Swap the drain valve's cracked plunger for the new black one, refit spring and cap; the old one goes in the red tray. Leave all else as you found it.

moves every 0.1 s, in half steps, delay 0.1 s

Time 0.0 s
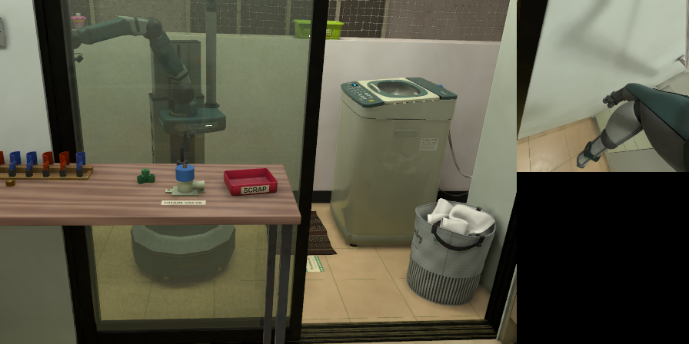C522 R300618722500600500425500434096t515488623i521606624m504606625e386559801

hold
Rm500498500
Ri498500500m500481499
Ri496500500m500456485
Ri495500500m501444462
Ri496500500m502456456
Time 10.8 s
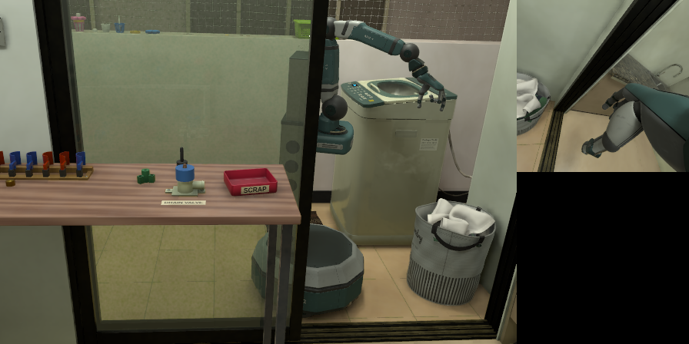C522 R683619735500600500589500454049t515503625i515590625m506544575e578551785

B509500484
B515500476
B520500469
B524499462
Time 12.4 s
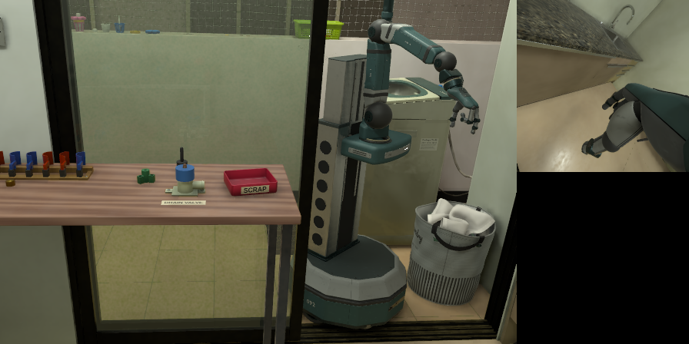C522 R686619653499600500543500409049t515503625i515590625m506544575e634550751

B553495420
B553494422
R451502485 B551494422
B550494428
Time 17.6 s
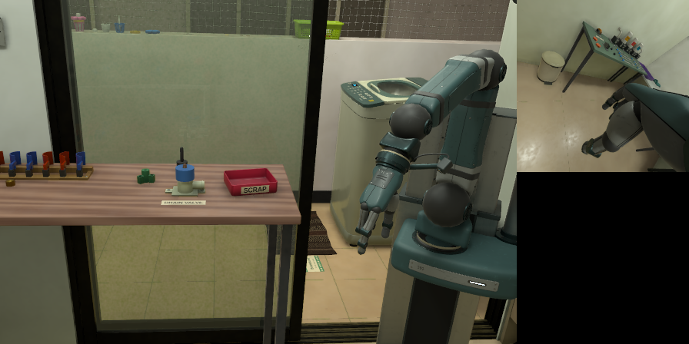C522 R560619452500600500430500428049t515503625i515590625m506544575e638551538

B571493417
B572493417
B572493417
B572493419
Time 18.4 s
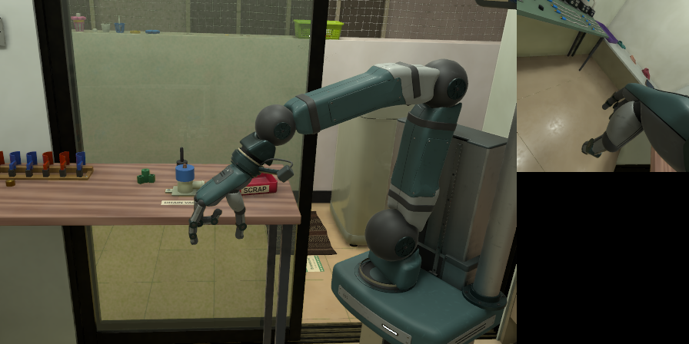C522 R484619453500600500404500471049t515503625i515590625m506544575e595551490

B562495432
B558495437
B554496440
B550496445
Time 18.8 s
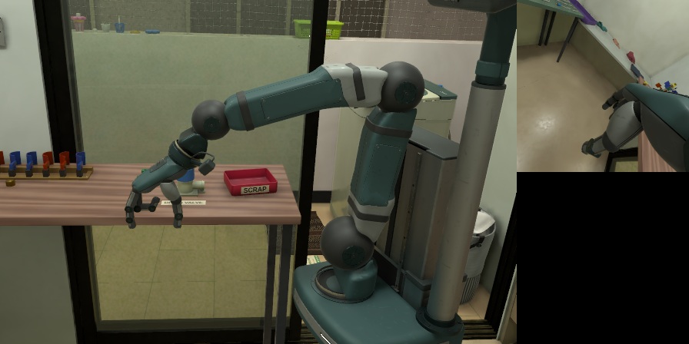C522 R454619466500600500400500493049t515503625i515590625m506544575e569551477

B545497451
B540497458
B534498465
R502500499 B528498473
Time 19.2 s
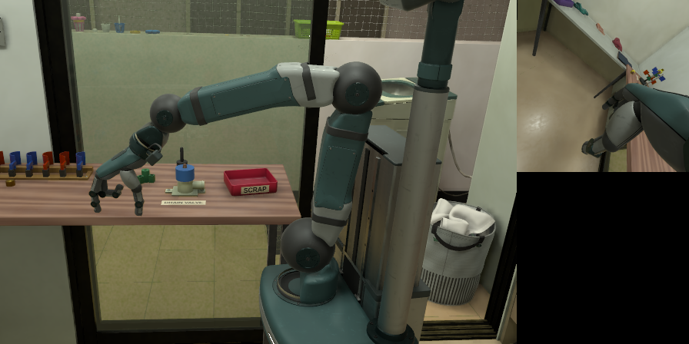C522 R433619479500600500400500510049t515503625i515590625m506544575e549551472

B522499480
B516499487
R500500500 B510499493
B504499497
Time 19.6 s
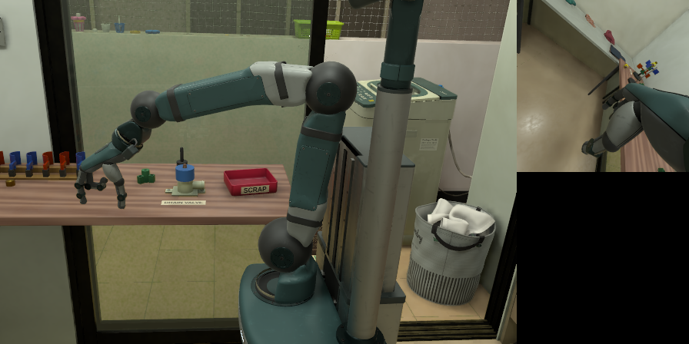C522 R423619487500600500402500518049t515503625i515590625m506544575e537551470

hold
hold
hold
hold
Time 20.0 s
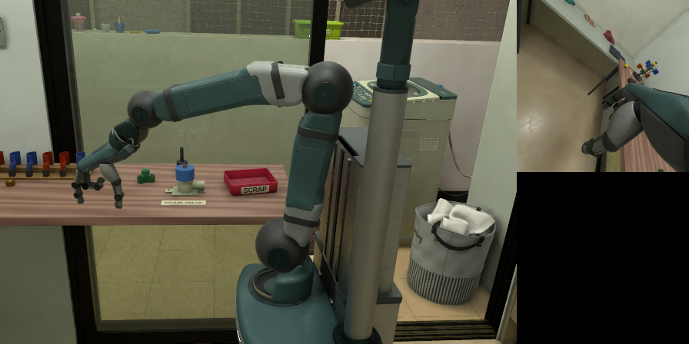C522 R422619486500600500402500518049t515503625i515590625m506544575e537551470

hold
hold
hold
hold
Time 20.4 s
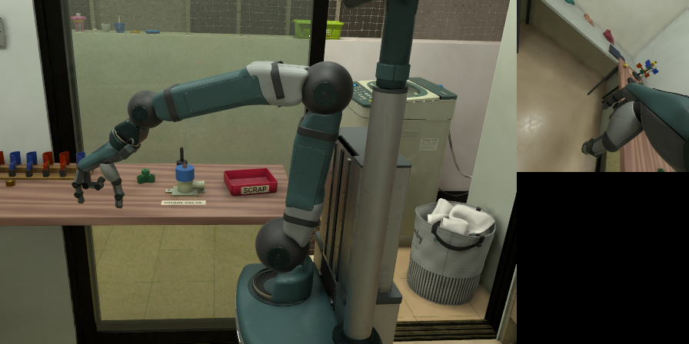C522 R422619487500600500402500518049t515503625i515590625m506544575e537551470

R503500512500504500500t500498500i500502500 B500500500
R506500530498510501500
R509502555498520501500
R512502577496528502500
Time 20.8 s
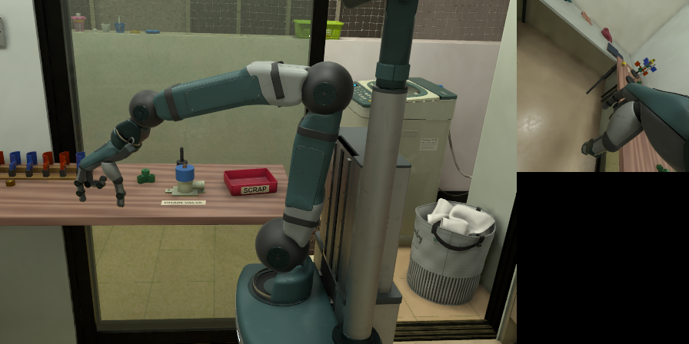C522 R423619491499600499403500523051t515501625i515592625m506544575e537551469

R517502595496532502500
R520502602496534502500
R522502608496536502500
R525502609496534502500
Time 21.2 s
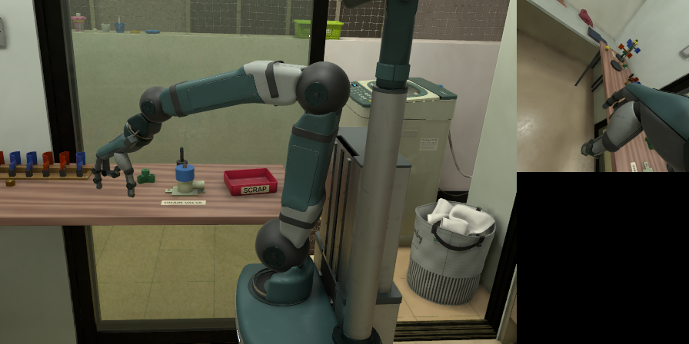C522 R426620508498600496410500543052t515501625i515592625m506544575e535551467

R527504610498534501500
R529504609499534503500
R529504609499532503500
R531502608499532503500
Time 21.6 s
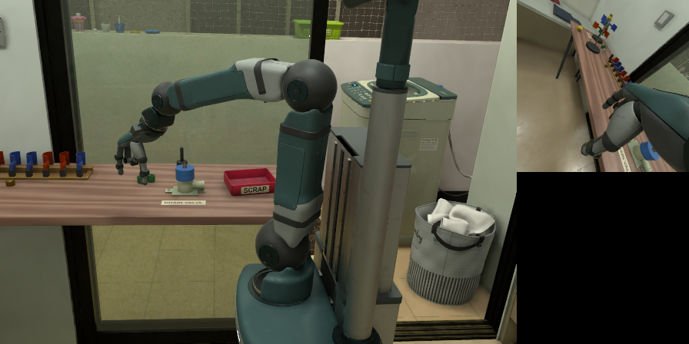C522 R431621533495600494426500567052t515501625i515592625m506544575e527550469

R535502607499530503500
R536504606499530503500
R538506605499528503500
R541506606499528503500
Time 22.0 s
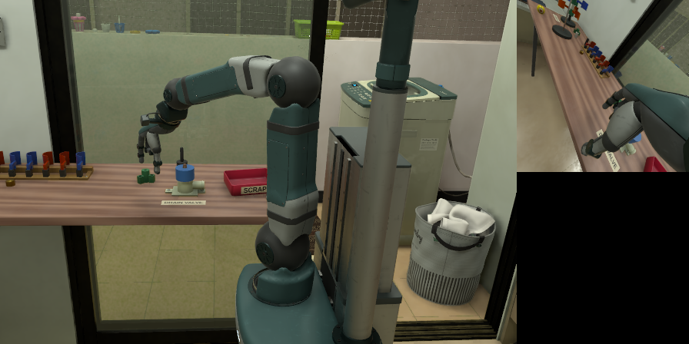C522 R436621552492599493441501580052t515501625i515592625m506544575e521549473

R540504605500526504500
R539506603502526504500
R541508600502524504500
R540512598501522502500
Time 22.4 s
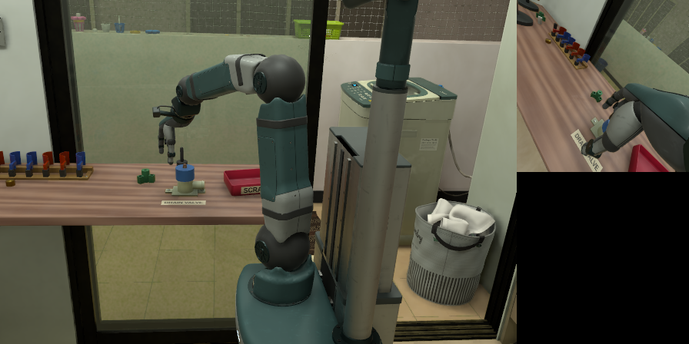C522 R444622573488599494458500591052t515501625i515592625m506544575e515550482

R536520589499520503500
R533526577501516502500
R524528553501510502500
R514526529501506502500
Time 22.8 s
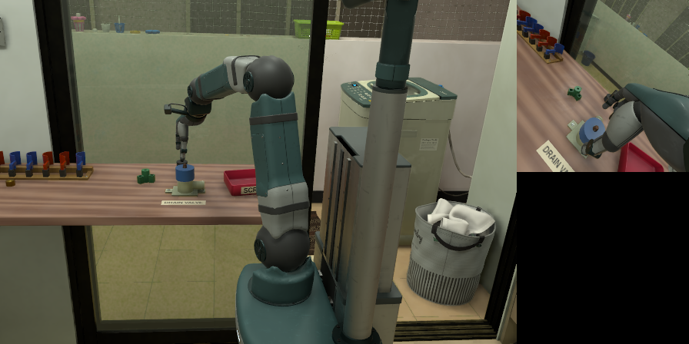C522 R451626592485599495471501596052t515501625i515592625m506544575e511553493

R506516510
hold
hold
hold
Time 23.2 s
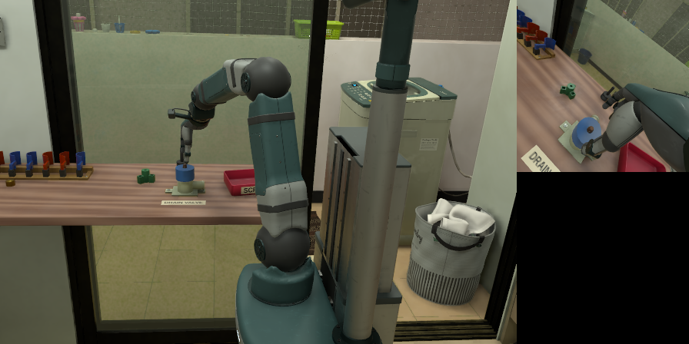C522 R452630596484599496474500597052t515501625i515592625m506544575e510553496

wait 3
R503506501498508505500
R503514501496516510500
R504522500494526517500
R504530498492534523500
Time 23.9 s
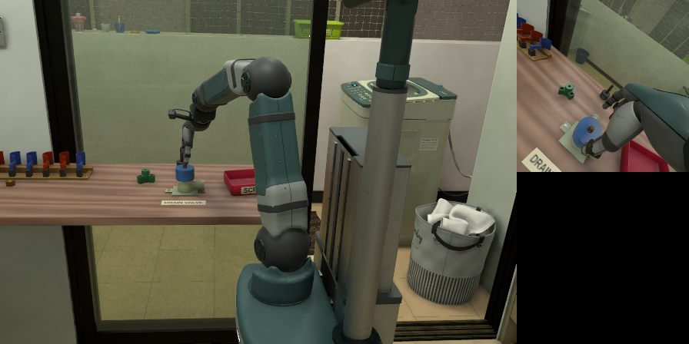C522 R452631596480598495480501598052t515501625i515592625m506544575e510553496

R506532498492536527500
R506532498494536528500
R506532498498536531500
R506530498498534531500
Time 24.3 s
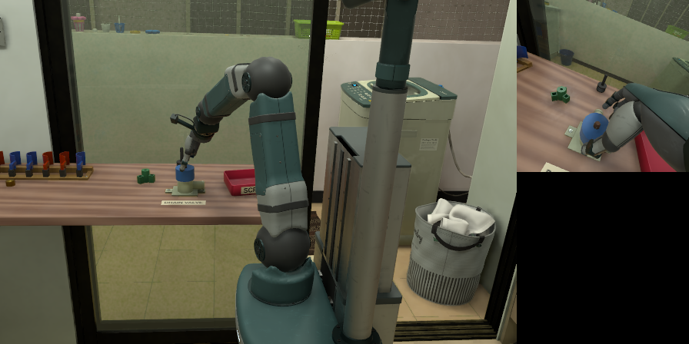C522 R452638596460592497505505600052t515501625i515592625m506544575e510553496

R506522498499526524500
R504516498500516517500
R502508499502508510500
R502502499
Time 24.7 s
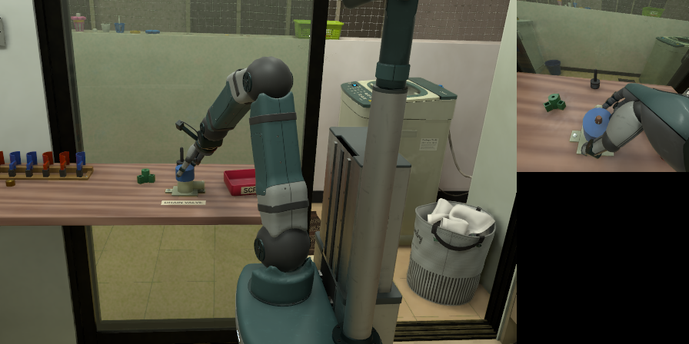C522 R453643596444583506524509597052t515501625i515592625m506544575e511553495

hold
hold
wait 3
R499498498t500511500i500487500
R499496498
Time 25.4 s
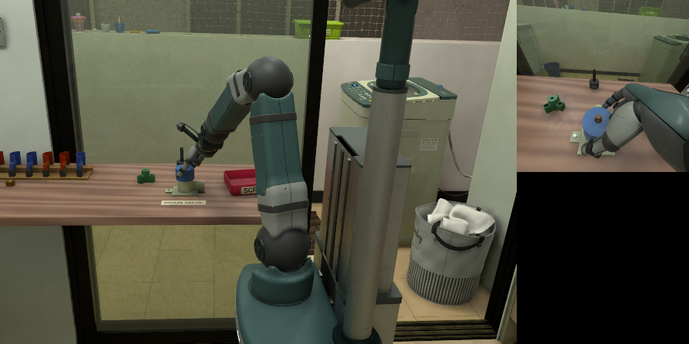C522 R453643595443582507525508597052t515501625i515592625m506544575e511553495

Rt500510500i500488500
Rt500509500i500488500
Rt500499500i500499500
Rt501509499i501489499m500500498
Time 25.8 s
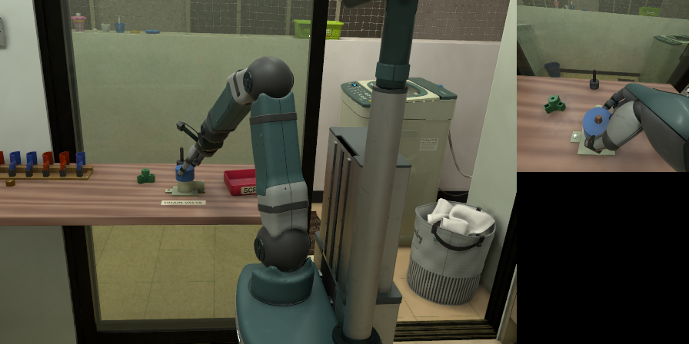C522 R453642595443582507525508597035t515512625i515580625m506544574e511553495

R499500498t501522497i502478496m500500497
R497500499499498498500t502531493i503469492
R498498501499492492500i503469492m500500497
R496498502498486484500t503532493i504466491m500500497
R494496502498476475500m500500497
R493496503500466468500i504467491m500500497
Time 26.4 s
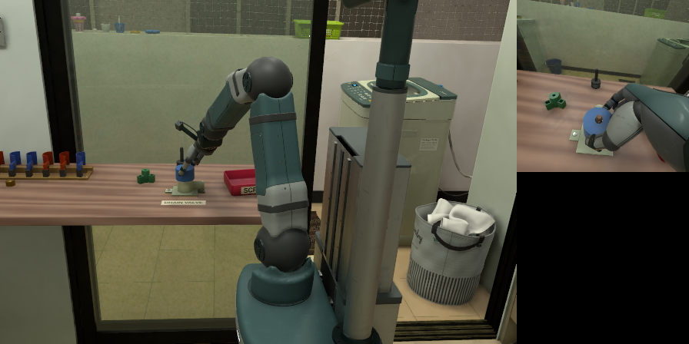C522 R453642595448585504520508598033t516513624i515579625m506544570e511553496

R490496502502462467500t499532492m500500497
R488496498504460468500
R488496496507458469500t493534492i505470492m500500497
R486496497508456471500
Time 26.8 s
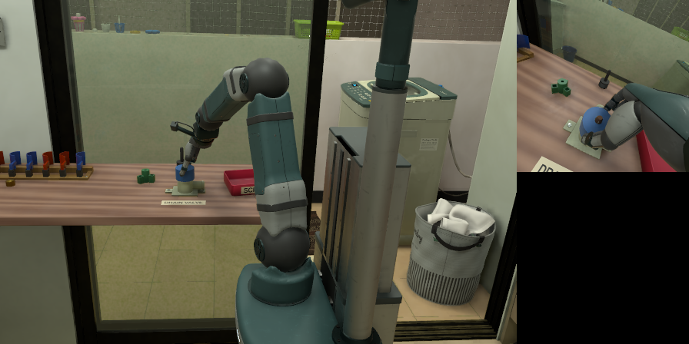C522 R453642596473596494491504599033t523513625i513577625m506544567e509555499

R485496495510456472500t490533492i505469491m500500497
R487498494513456473500
R491498495513464480500
R495498498512474487500t496532492i506467491m500501499
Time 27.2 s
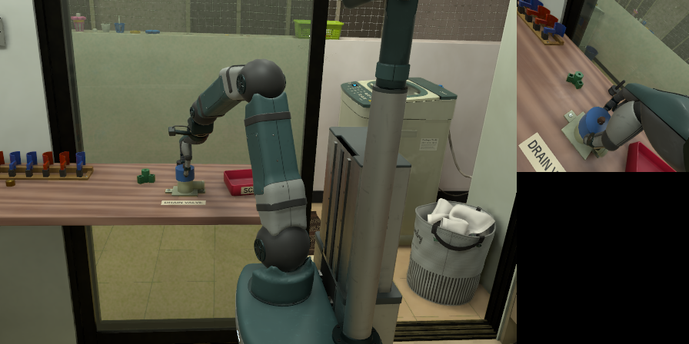C522 R452642595495600496461502592033t516513624i513578625m506544564e507555500

R499500498508486493500
hold
hold
Rt505531493
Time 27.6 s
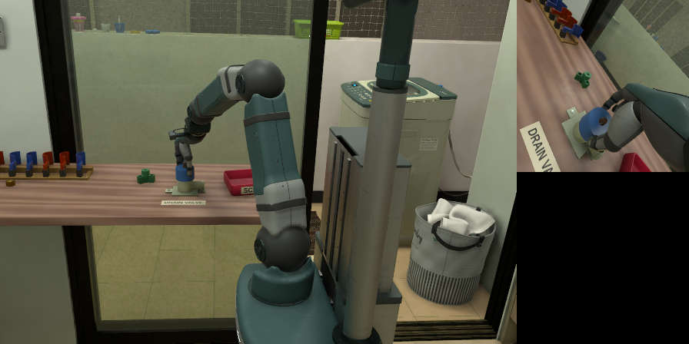C522 R451642595500600499453501588033t511514624i517579626m506545563e507555500

hold
hold
R501500502
Rt507531493
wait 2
R508500488t504516498i500483497
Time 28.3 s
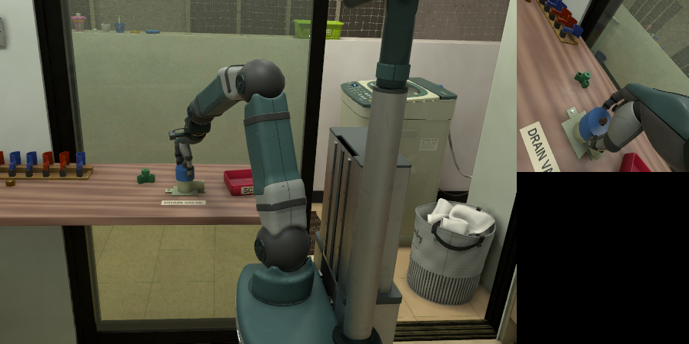C522 R451642595500600499453501588033t511513624i518578626m506545563e507555500

R513500478t499500500i500500501
R509500468500498500500t499496500i501500500
R500500463500496500500t499491500i501498500
R495500461500494500500t501486500i500499500m500499503
